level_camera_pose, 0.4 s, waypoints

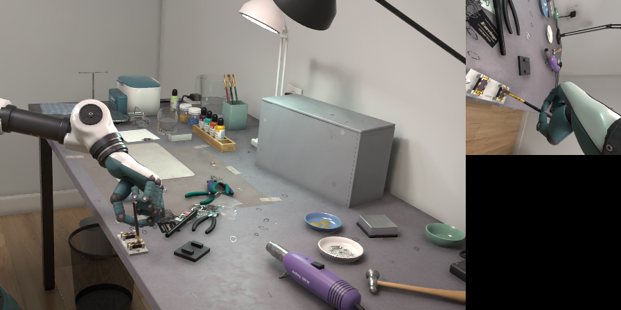R -133 482 950, 3 77 -64, 100 1 5, 0, tips 17 36 106, 19 53 108, 6 43 71, -9 40 62, -22 39 57. Base. Camera 1313, 3 33 95, 100 -8 0
R467620487503577436600501505000t500500500i500500500m500500500r500500500l500500500 B500500500

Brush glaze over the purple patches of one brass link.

R467618487503577436600501505000t500501499i500499499l501501500
